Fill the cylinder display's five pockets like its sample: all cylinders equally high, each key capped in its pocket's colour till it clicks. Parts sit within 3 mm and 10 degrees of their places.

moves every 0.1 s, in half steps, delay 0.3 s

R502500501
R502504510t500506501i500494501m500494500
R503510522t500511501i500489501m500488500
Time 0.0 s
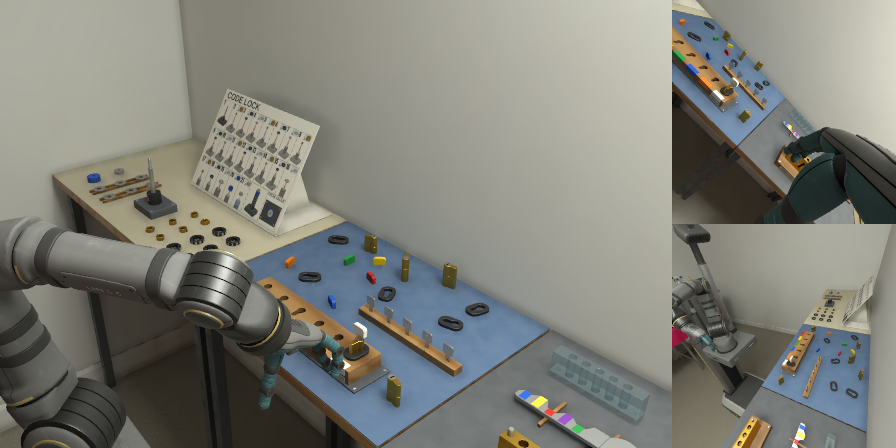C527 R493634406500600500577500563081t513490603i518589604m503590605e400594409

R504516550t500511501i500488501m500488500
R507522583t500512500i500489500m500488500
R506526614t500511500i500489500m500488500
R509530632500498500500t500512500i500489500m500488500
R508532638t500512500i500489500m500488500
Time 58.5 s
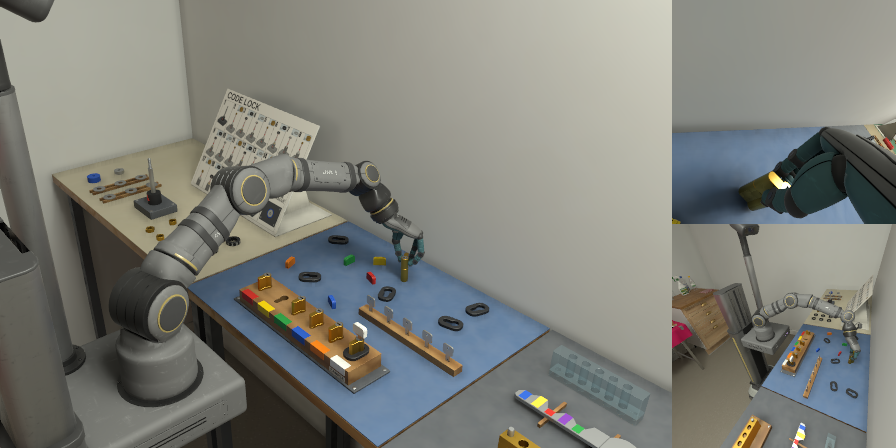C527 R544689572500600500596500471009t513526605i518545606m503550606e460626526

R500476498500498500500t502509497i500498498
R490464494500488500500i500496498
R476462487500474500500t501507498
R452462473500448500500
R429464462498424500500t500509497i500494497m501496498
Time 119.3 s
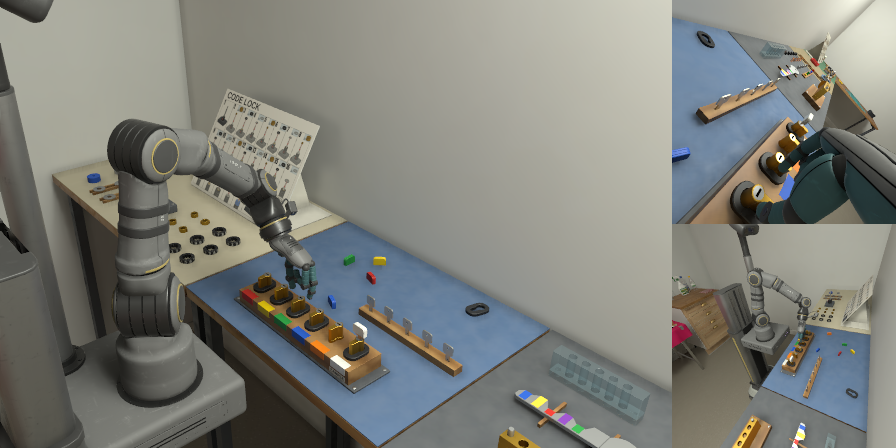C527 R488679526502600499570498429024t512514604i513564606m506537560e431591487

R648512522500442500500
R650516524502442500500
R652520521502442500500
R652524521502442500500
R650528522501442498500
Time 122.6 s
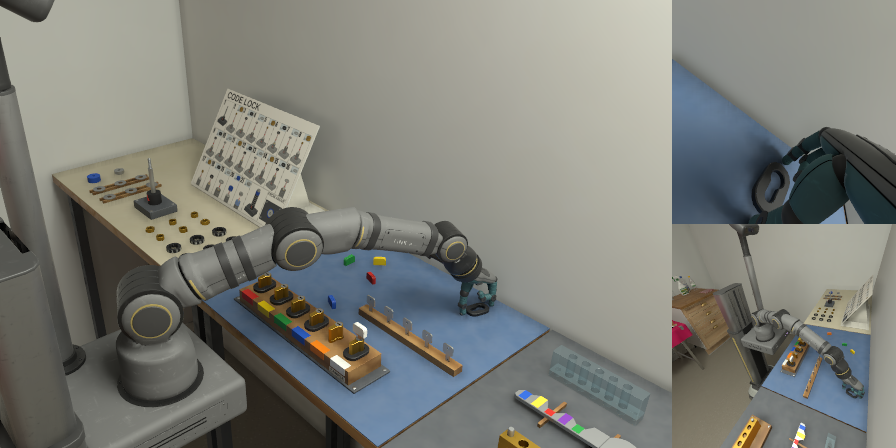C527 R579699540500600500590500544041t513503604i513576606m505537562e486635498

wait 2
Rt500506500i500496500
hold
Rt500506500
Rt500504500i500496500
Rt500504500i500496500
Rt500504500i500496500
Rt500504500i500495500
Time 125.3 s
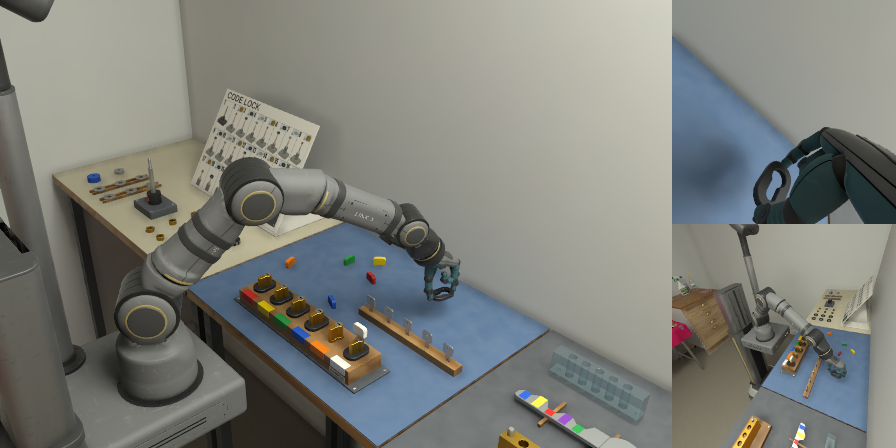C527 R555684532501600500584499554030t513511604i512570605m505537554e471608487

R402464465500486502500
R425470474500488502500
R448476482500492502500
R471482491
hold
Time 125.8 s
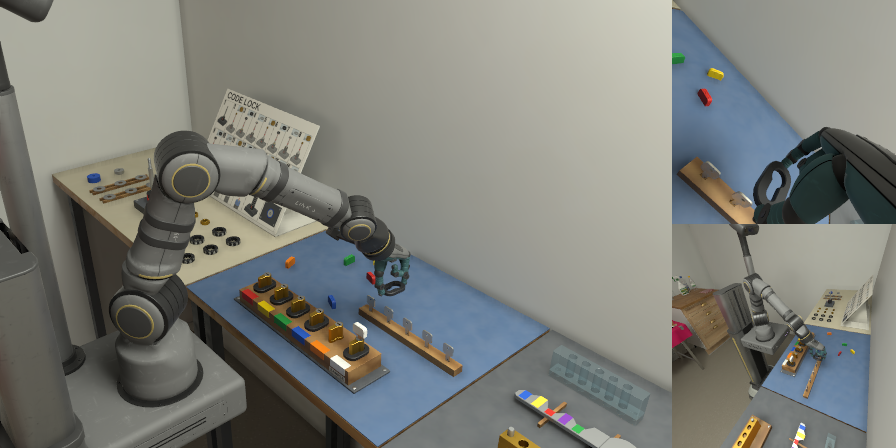C527 R529674523501600500577499564030t513511604i512570605m505537553e445593479

hold
hold
hold
hold
B496500500
B483500500
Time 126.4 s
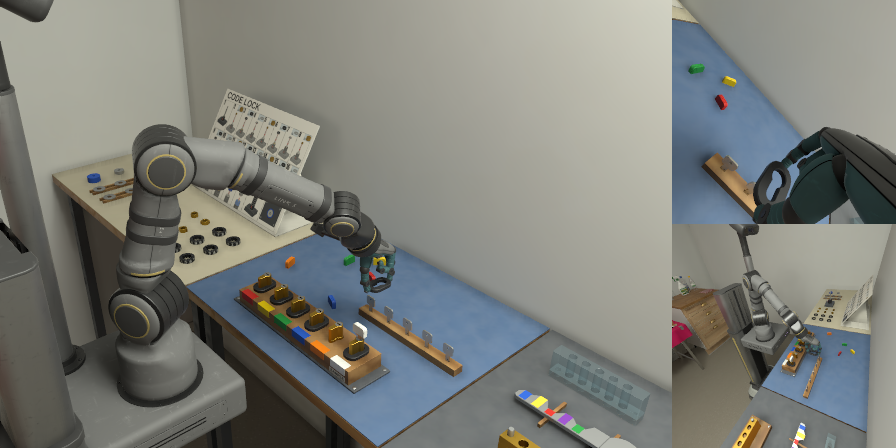C527 R525672522500600500576500565030t513511604i512570605m505537553e440591479

B467500500
B454500500
R495496495 B449500500
B453500500
B464500500
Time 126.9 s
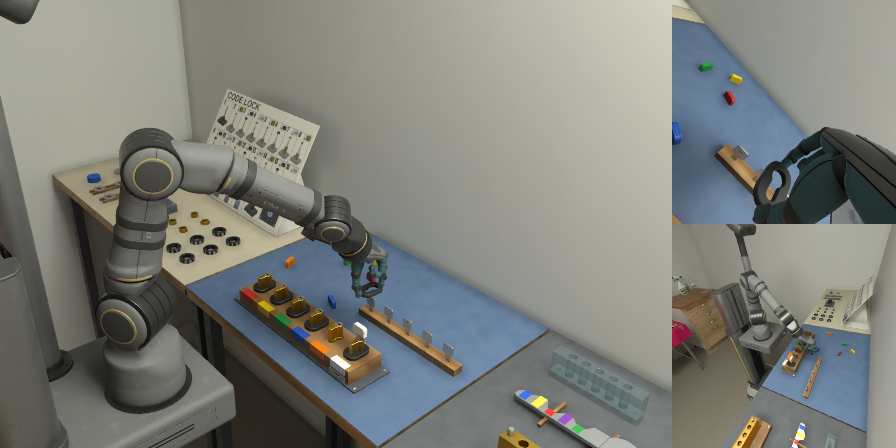C527 R518672516500600500576500565030t513511604i512570605m505537553e435592475

Rt500514498m500501499 B481500500
hold
hold
hold
hold
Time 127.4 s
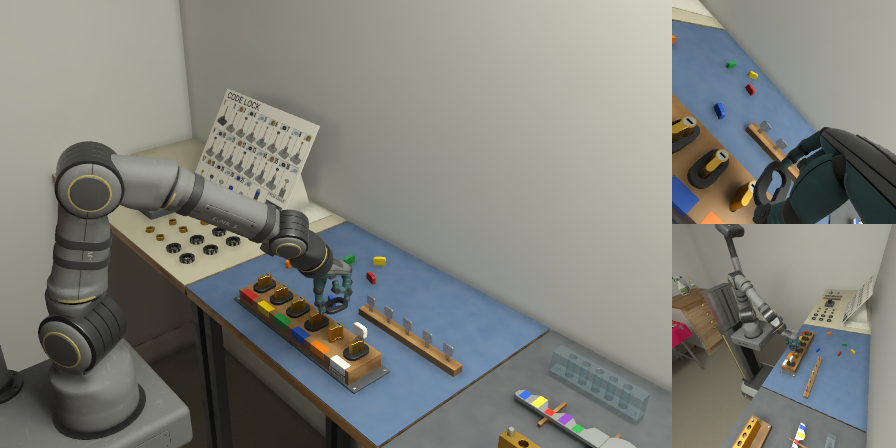C527 R504672504500600500576499565030t512511604i512570605m505538553e420592462

hold
hold
R502520500
R502538500
R502546501
R500540502
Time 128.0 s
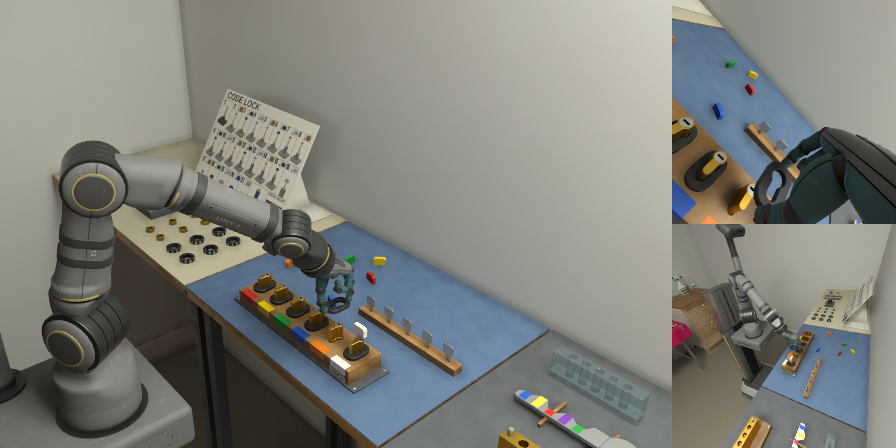C527 R504672504500600500576500565030t512511604i512570605m505538552e420591462

R500524502
hold
hold
R500500500
hold
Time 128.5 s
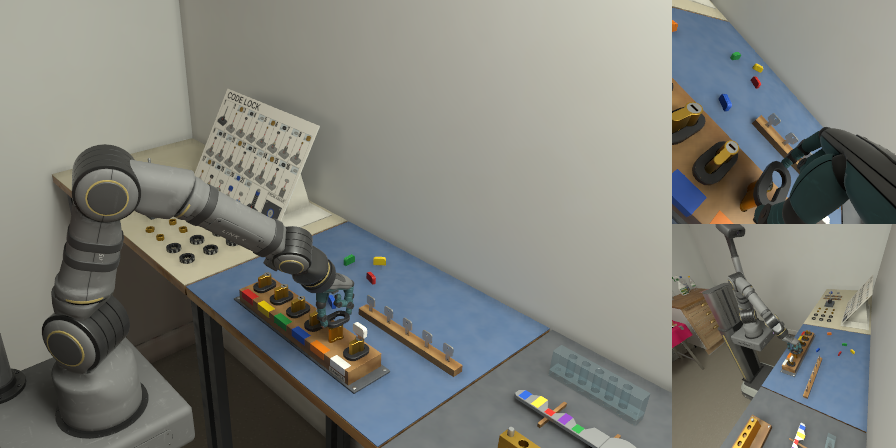C527 R504680504500600500576500565030t512511604i512570605m505538552e424593460

hold
R500504498500498498500
R497508497499496496500
R497512497499496496500
R498510500
R500508500
hold
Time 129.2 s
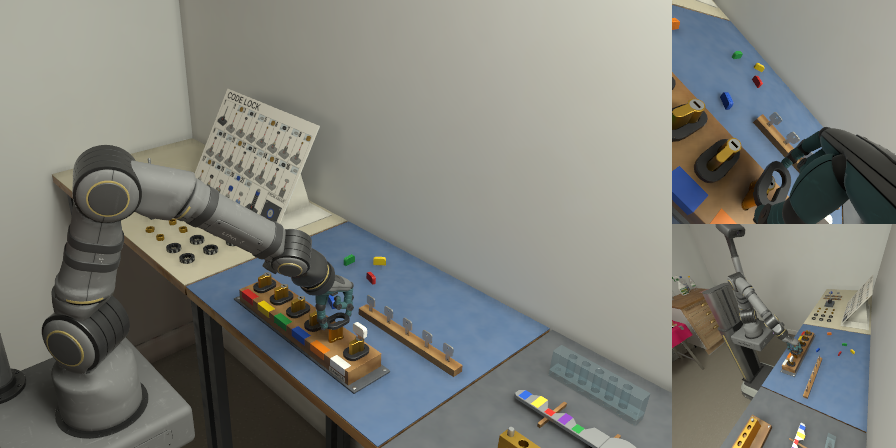C527 R504681504501600500575499566030t512511604i512570605m505538552e424593460

hold
R500502500
R500502502
R502502501
R502504501
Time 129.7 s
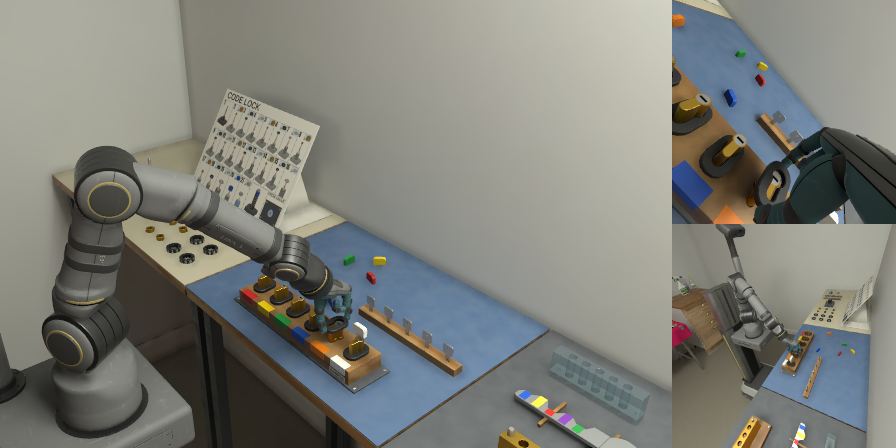C527 R504683504502600500574498567030t512511604i512570605m505538552e425593460

R502508500
R502510500
R502512500
R500512500
R500512500
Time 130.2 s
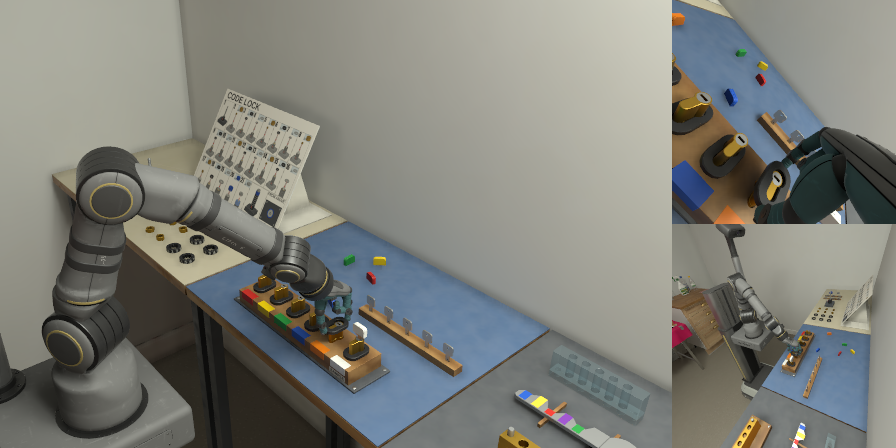C527 R504684504502600500574498567030t512511604i512570605m505538552e426593460

R500512500
R502512500
R502512500
R502512500
R500512500
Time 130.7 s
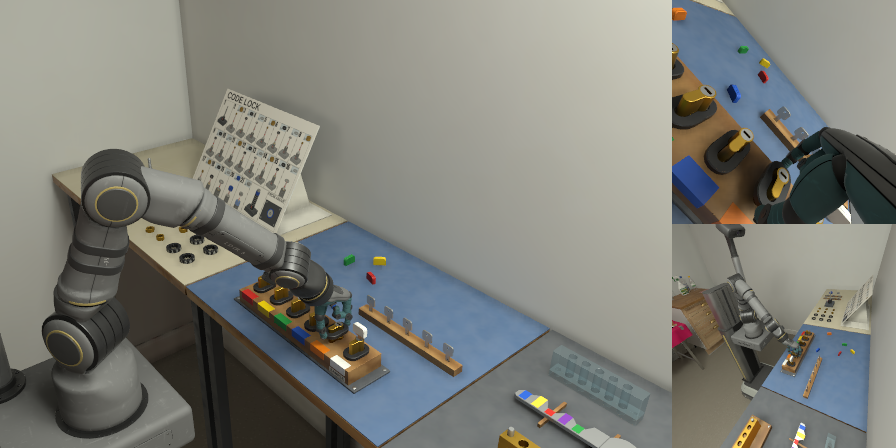C527 R504687504502600500574498567030t512511604i512570605m505538552e428594459

R500512500
R500510502
hold
hold
Rt501513498i502487499
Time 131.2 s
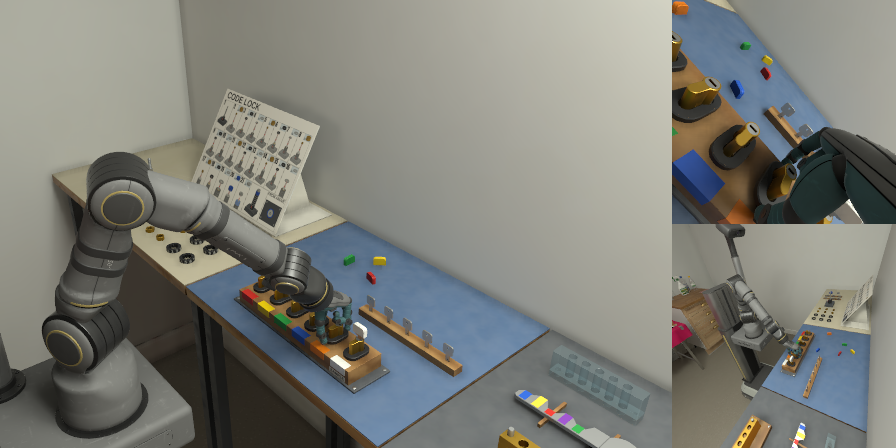C527 R504690504502600500574498567030t512511604i512570605m505538552e430595458

Rt501506500i501494500
R502502500502500500500t500499500i499500500
Ri499501500
Rt500498500i499501500
Rt500497500i500502500
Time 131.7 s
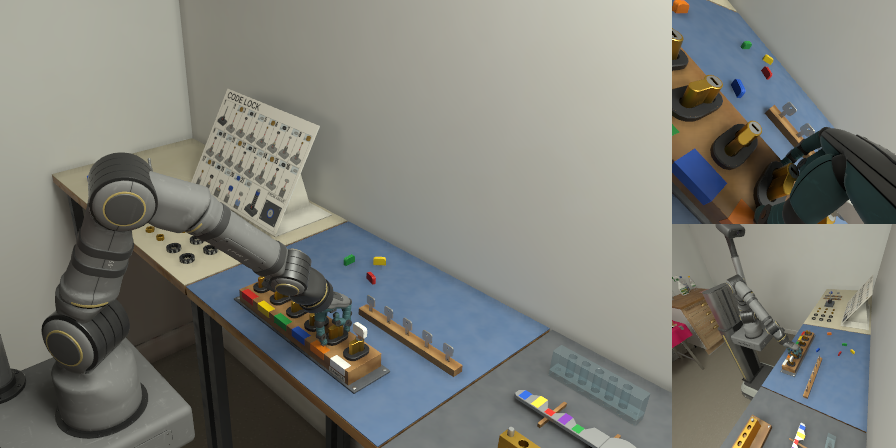C527 R504690504502600500574499567031t512511604i513571606m505538552e430595458

hold
R500490500t500496500
R500476500
R500458500t500497500i500499500m500500501
R500446500m500499505
